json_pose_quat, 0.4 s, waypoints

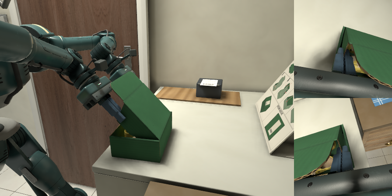R 473 12 131, 69 -1 -73, -6 -100 -4, 1. L 478 202 128, 68 0 -73, 3 -100 4, 1. Base. Camera 692 -508 382, -25 91 -33, 97 25 -3
{"right": {"position": [0.473, 0.012, 0.131], "rotation": [0.008, -0.928, 0.036, -0.370], "gripper": 0.001}, "left": {"position": [0.478, 0.202, 0.128], "rotation": [0.011, 0.930, 0.022, 0.367], "gripper": 0.001}, "base": [0.000, 0.000, 0.000]}

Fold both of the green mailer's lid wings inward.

{"right": {"position": [0.472, 0.012, 0.129], "rotation": [0.011, -0.925, 0.038, -0.378]}, "left": {"position": [0.475, 0.203, 0.125], "rotation": [0.011, 0.926, 0.020, 0.376], "gripper": 0.004}}
